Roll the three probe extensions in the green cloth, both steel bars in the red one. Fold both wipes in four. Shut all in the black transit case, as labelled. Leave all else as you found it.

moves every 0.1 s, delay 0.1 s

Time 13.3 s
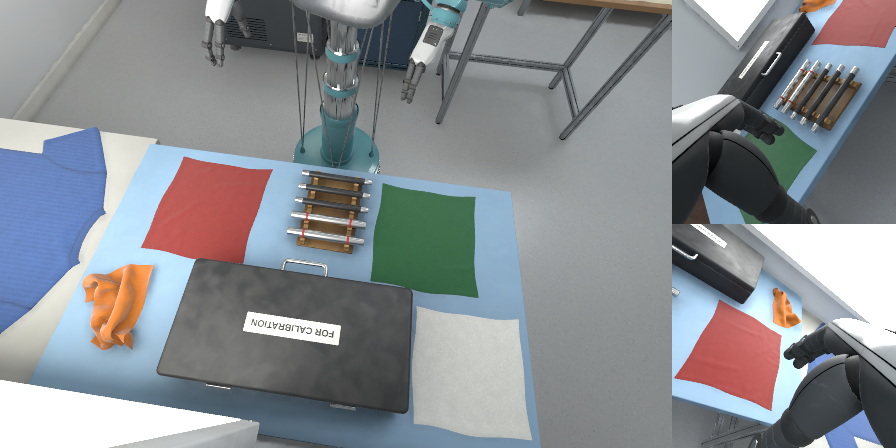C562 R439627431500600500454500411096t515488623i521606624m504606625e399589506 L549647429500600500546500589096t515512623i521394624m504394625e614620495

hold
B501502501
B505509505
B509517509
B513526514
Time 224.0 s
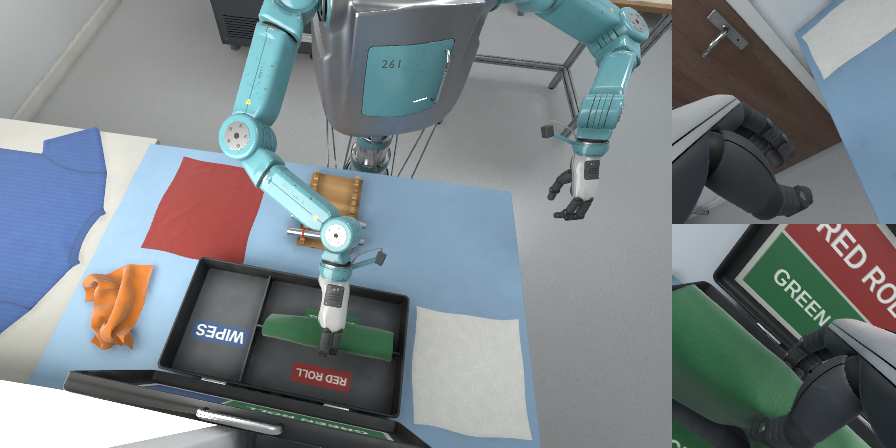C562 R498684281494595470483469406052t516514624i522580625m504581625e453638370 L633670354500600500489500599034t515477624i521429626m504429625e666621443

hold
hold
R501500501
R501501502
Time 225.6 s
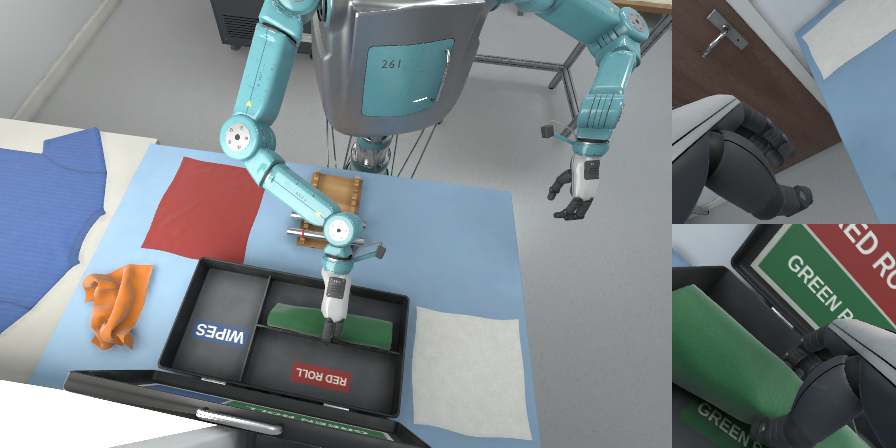C562 R500691288495596472483471406052t516514624i522580625m504581625e452641373 L633670354500600500489500599034t515477624i521429626m504429625e666621443

R501503507502500499500
R501503506502500500500
R501503506502500500500
R502502506502500500500
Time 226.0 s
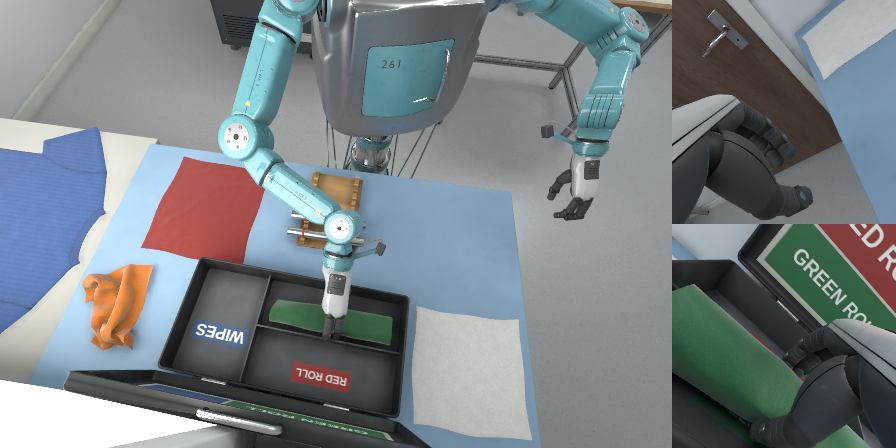C562 R500692291495597475482474405052t516514624i522580625m504581625e451641374 L633670354500600500489500599034t515477624i521429626m504429625e666622443

R501501504
R501501503501500500500
hold
hold
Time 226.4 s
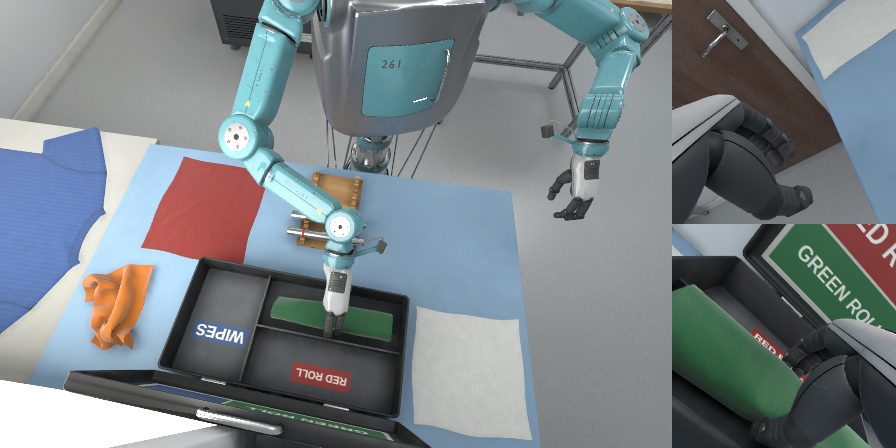C562 R501693292495597476482476405052t516514624i522580625m504581625e451641374 L633670354500600500489500599034t515477624i521429626m504429625e666622443

hold
R500500500501500499500
R500501501502500499500
R500501502504500499500
R500502502505500499500
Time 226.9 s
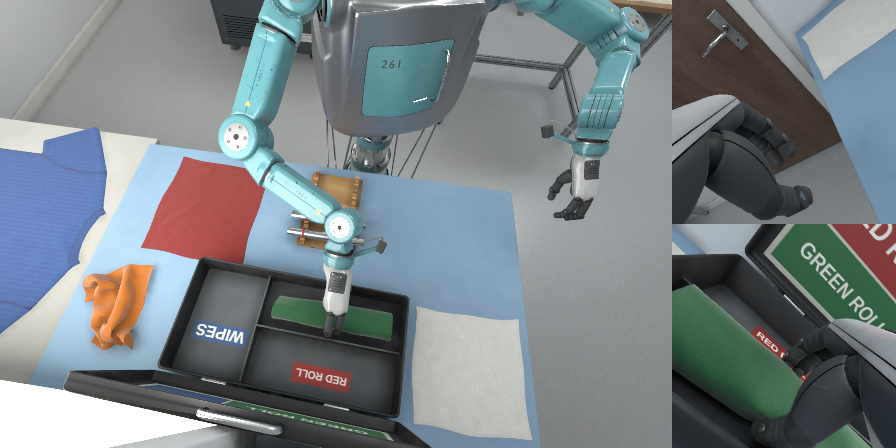C562 R501694293497598479482479404052t516514624i522580625m504581625e451641374 L633670354500600500489500599034t515477624i521429626m504429625e666622443

R500503502506500499500
R500504503507500499500
R501504503508500499500
R501505503508500499500
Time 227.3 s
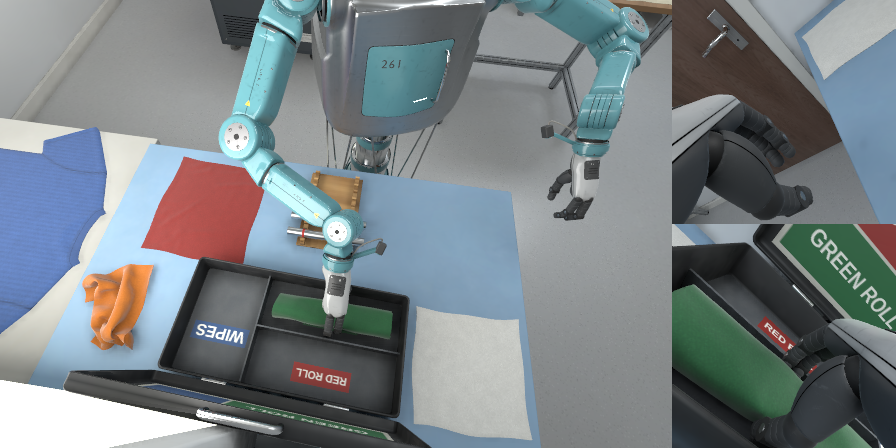C562 R501695294498599489482489402052t516514624i522580625m504581625e452640373 L633670354500600500489500599034t515477624i521429626m504429625e666622443

R501505502507500499500
R501504502505500499500
R500504502504500499500
R500504501504500499500
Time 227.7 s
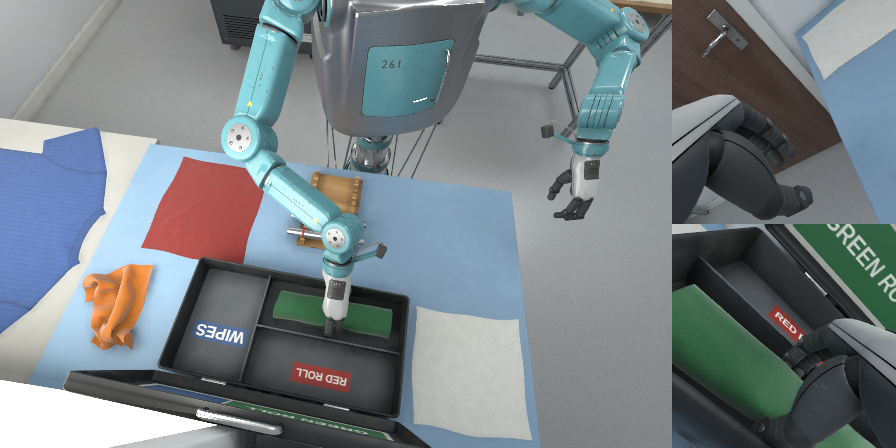C562 R501698295500600498482498402052t516514624i522580625m504581625e454640372 L633670354500600500489500599034t515477624i521429626m504429625e666622443

R500503500503500499500
R500502500502500499500t503538490
R500501500501500500500
Rt503538489i499476495
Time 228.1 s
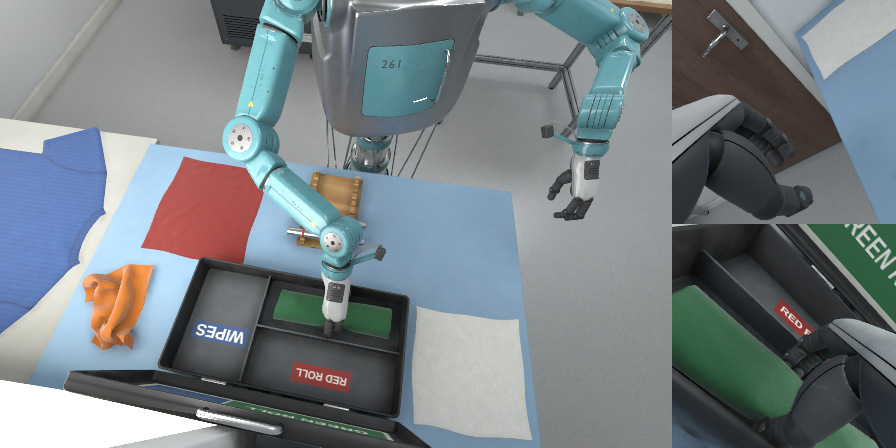C562 R501699295501600501482501402052t516514625i522580625m504581625e455640371 L633670354500600500489500599034t515477624i521429626m504429625e666622443

hold
hold
R500500501
R500501501
R500501501
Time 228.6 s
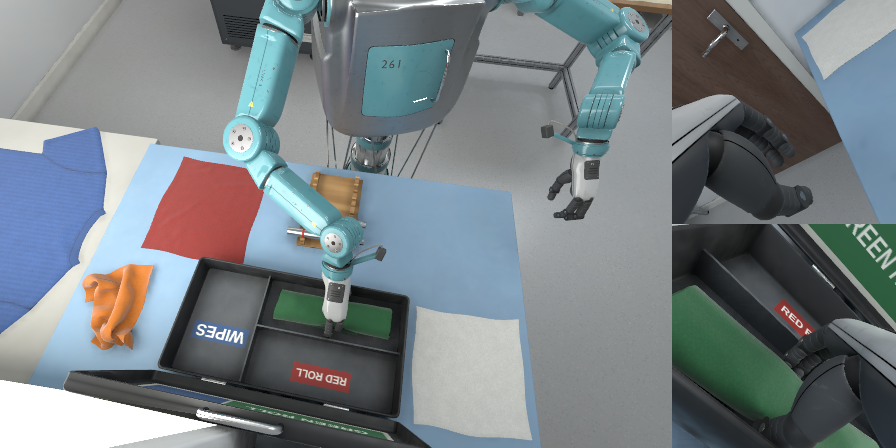C562 R502699296501600501482501402052t516514624i521580625m504581625e455640371 L633670354500600500489500599034t515477624i521429626m504429625e666622443

hold
hold
Rt503537489i499477495m500486497
Rt502519493i499484496m500491499
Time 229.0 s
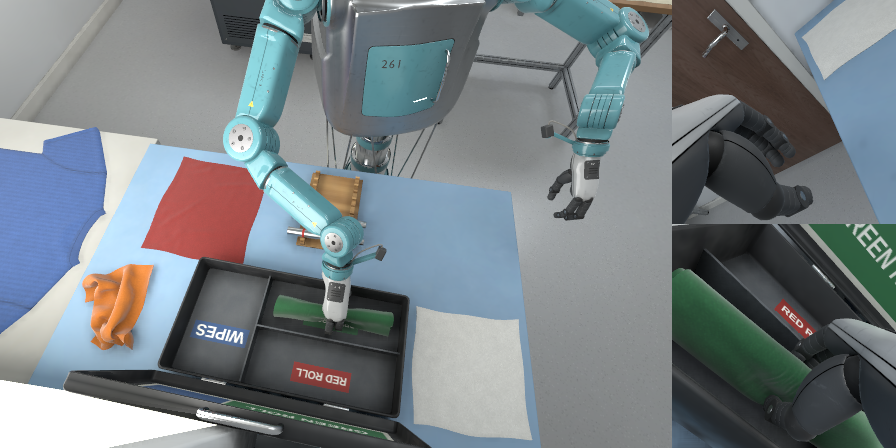C562 R502699296501600501482501402016t517537620i521568623m504569623e455640371 L633670354500600500489500599034t515477624i521429626m504429625e666622443

Ri499483496
Rt502519493i500482495m500490498
R499504501t502521492i500482495m500490497
Rt501514495i500488496m500495498
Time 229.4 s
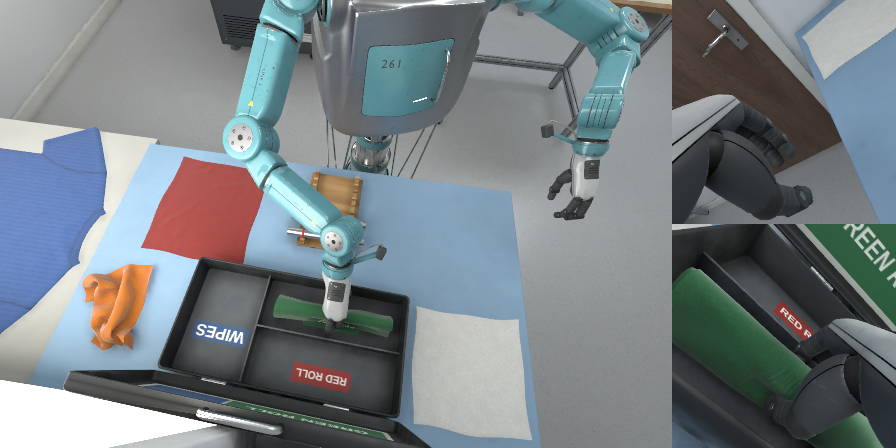C562 R502698295501600501482501402013t516537621i521565624m504566624e454640371 L633670354500600500489500599034t515477624i521429626m504429625e666622443

Rt500494502i500503501m500507501
Rt499475503i500518501m500518501
Rt499470503i500521501m500519501
Rt499476501i500517500
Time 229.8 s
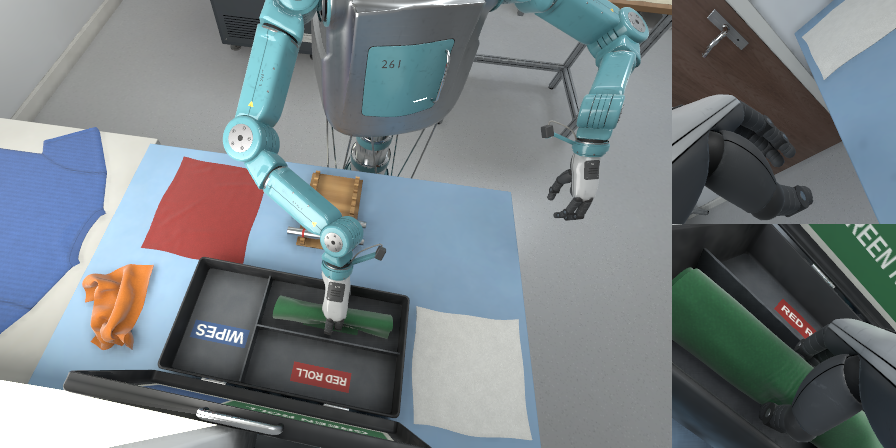C562 R501700296501600501482501402048t515518624i521580626m504581625e455640372 L633670354500600500489500599034t515477624i521429626m504429625e666622443

Rt500489500
Rt500497500i500502500
Ri500499500
hold
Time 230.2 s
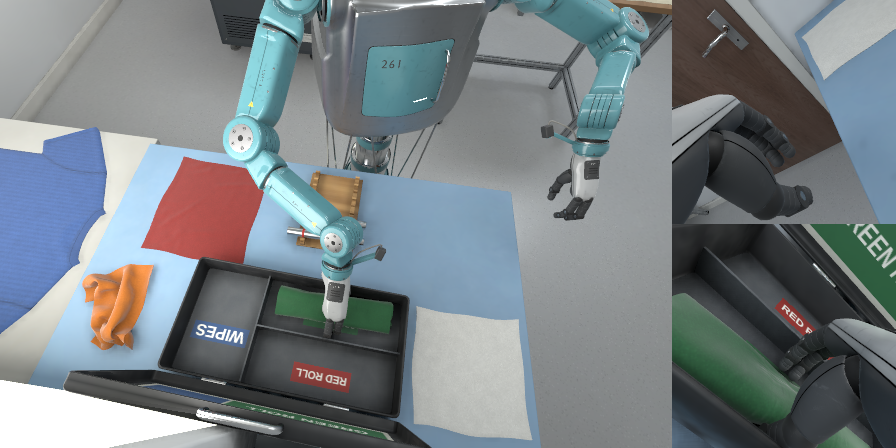C562 R501700296501600501482501402064t515508625i521587625m504586625e455640372 L633670354500600500489500599034t515477624i521429626m504429625e666622443

hold
hold
hold
Rt500499500
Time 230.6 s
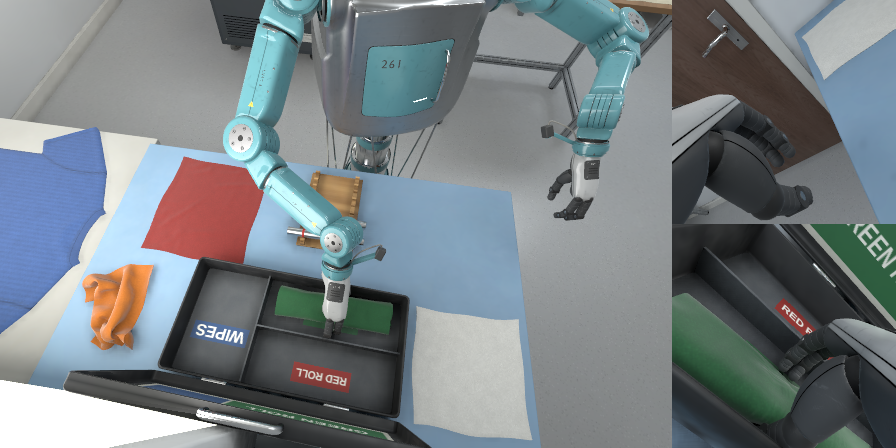C562 R501699296501600501482501402063t515508625i521586625m504586625e455640372 L633670354500600500489500599034t515477624i521429626m504429625e666622443

R500500500
hold
R500498500t500498499
R500496500i500501500
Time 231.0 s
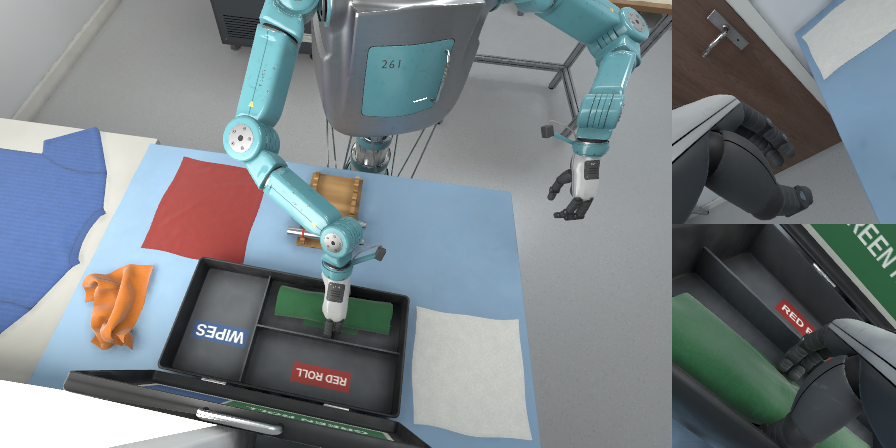C562 R501699296501600501482501402063t515508624i521586625m504586625e455640371 L633670354500600500489500599034t515477624i521429626m504429625e666622443

R500493500
R500492501t500497500m500501500
R500490501
R500489501t500496500
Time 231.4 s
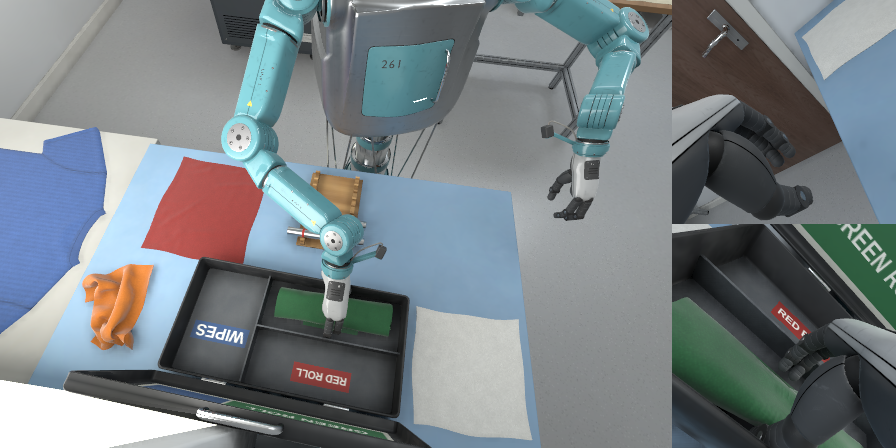C562 R501696296501600501482501402064t515508624i521587625m504587625e454639371 L633670354500600500489500599034t515477624i521429626m504429625e666622443

R500489500
R501488500t500496500
R501488501t500496500
R501489501t500496500
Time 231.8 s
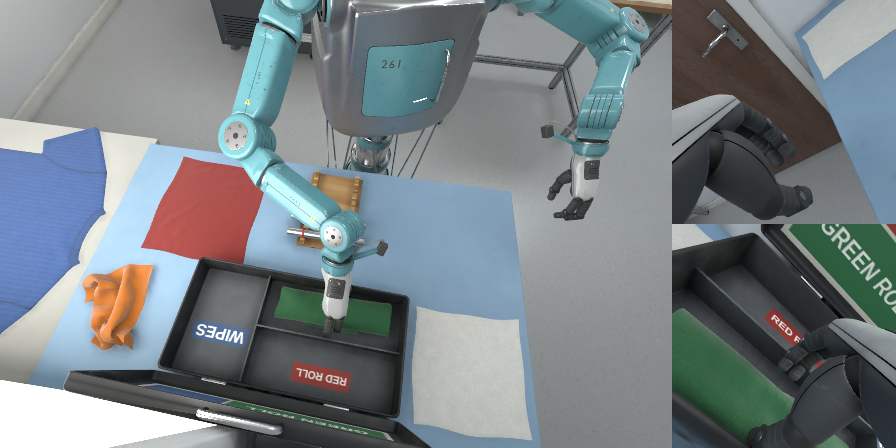C562 R502691296501600501482501402066t515506624i521587625m504587625e453638371 L633670354500600500489500599034t515477624i521429626m504429625e666622443

R500489500t500498500e497493496
R499489500t500501500
R499489500
R500489501t500502500
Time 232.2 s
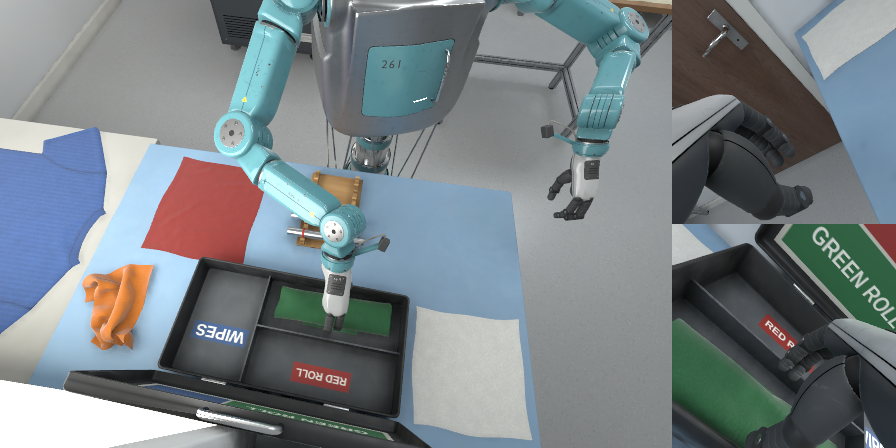C562 R501686296501600501482501402067t515505624i521587625m504587625e451635370 L633670354500600500489500599034t515477624i521429626m504429625e666622443

R500489501
R501489500
R500489500
R500489500
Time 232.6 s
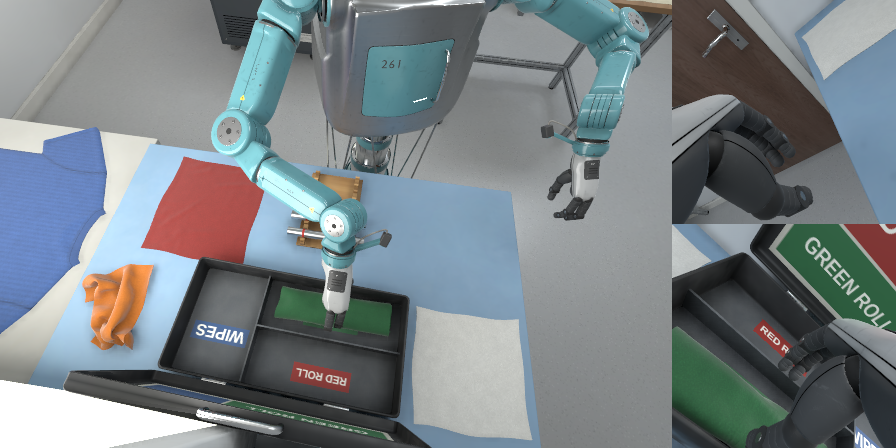C562 R502682296501600501482501402066t515506624i521587625m504587625e451634369 L633670354500600500489500599034t515477624i521429626m504429625e666622443

R500490500
R500492500
R500494500
R500496500
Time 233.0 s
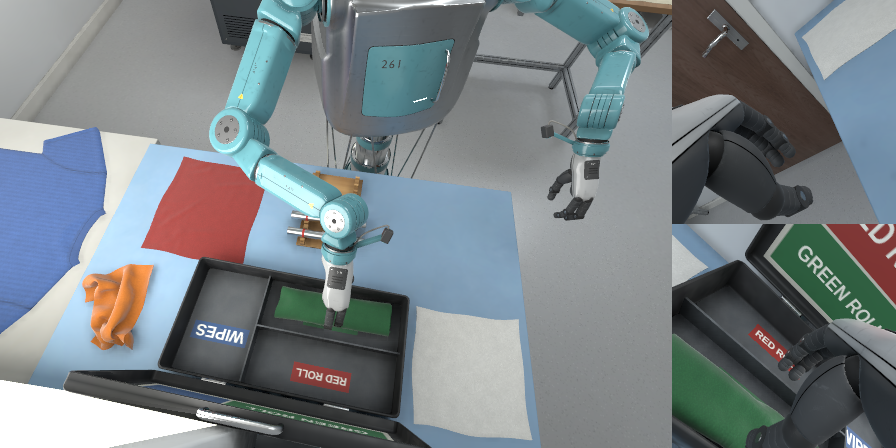C562 R502678296501600501482501402066t515506624i521587625m504587625e450633368 L633670354500600500489500599034t515477624i521429626m504429625e666622443

hold
hold
hold
B499497498
B497490495
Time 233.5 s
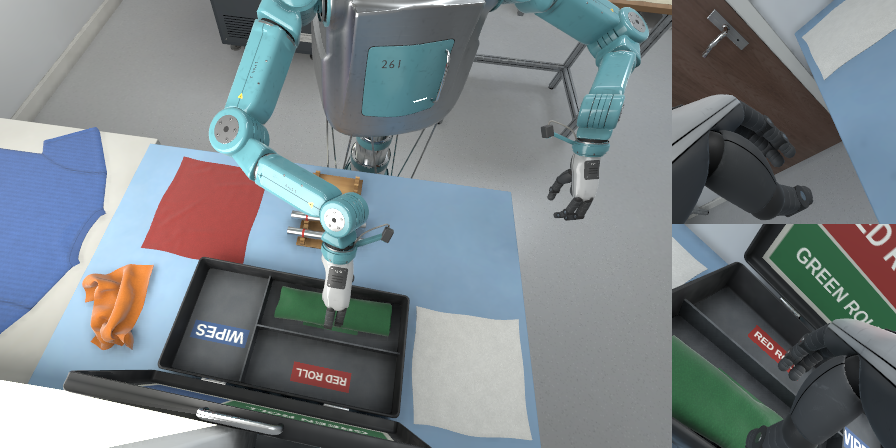C562 R501678296500600501481501402066t515506624i521587625m504587625e450633368 L633670354500600500489500599034t515477624i521429626m504429625e666622442

B493481491
B490473487
B488465484
B485458480
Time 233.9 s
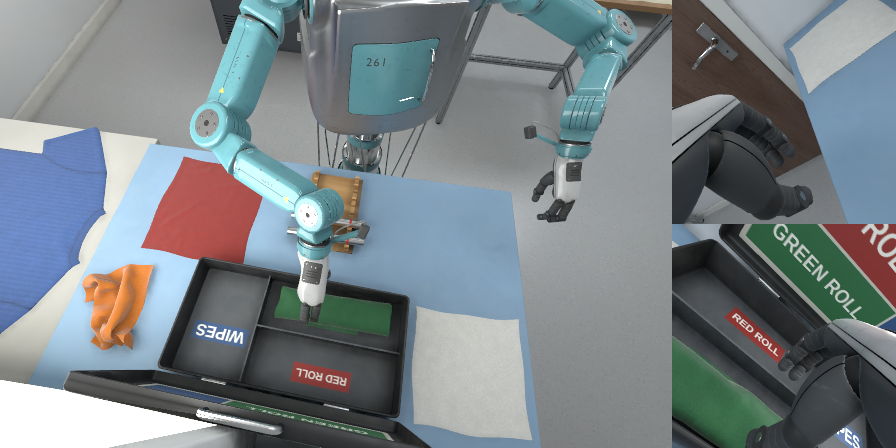C562 R483678300500600501478501403066t515506624i521587625m504587625e435633374 L617670352500600500493500600034t515477624i521429626m504429625e654622439

B482451477
B480446475
B479443473
B478440471
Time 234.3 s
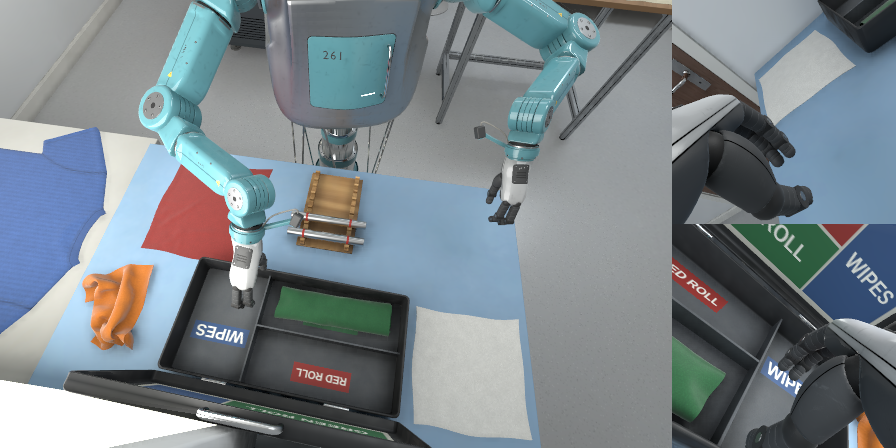C562 R447678308501600501470501405066t515506624i521587625m504587625e404633386 L584670351500600500500500600034t515477624i521429626m504429625e628622434

B477438470
B477437470
B477438470
B477440471
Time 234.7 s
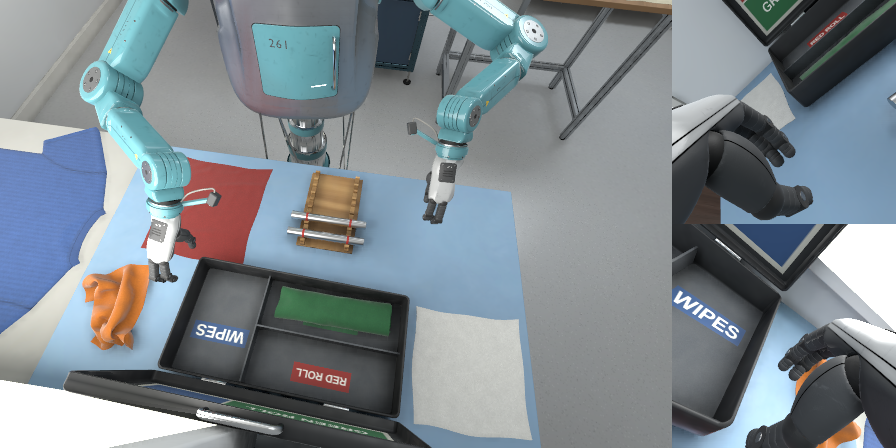C562 R404678322501600501461501408066t515506624i521587625m504587625e369633404 L545670352500600500510500600034t515477624i521429626m504429625e596622431

B478442472
B480446474
B483452477
B485458480
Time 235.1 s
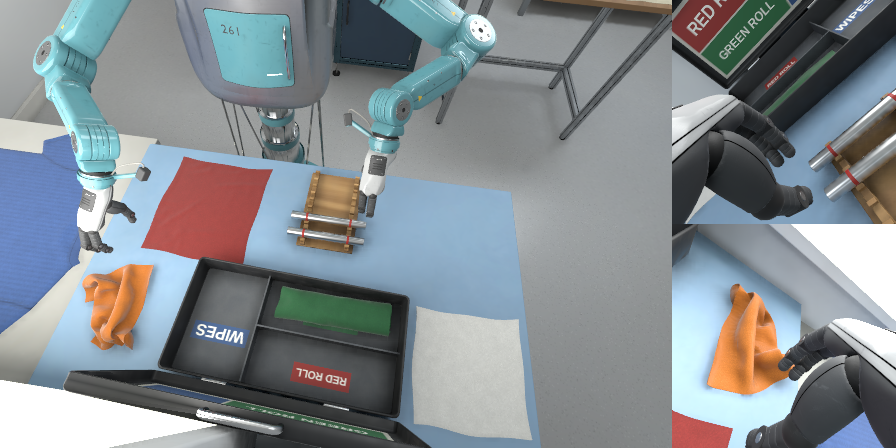C562 R368678338501600501454501411066t515506624i521587625m504587625e340633422 L511670356500600500518500598034t515477624i521429626m504429625e569622431

B487465483
B490472486
B493480490
B496489495
